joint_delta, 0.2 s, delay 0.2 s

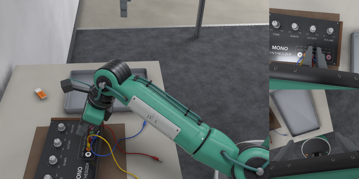R joints 105 17 -93 65 -78 97 -132, 711 -91 303, 0 0 -100, 0 -100 0, 110. L joints 56 28 -37 76 38 -87 25, 796 292 110, 45 1 -89, 2 -100 0, 11. Torso joints 607. Camera 602 846 732, 7 -76 -64, -100 -9 0

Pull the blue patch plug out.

L518506503474586519324500
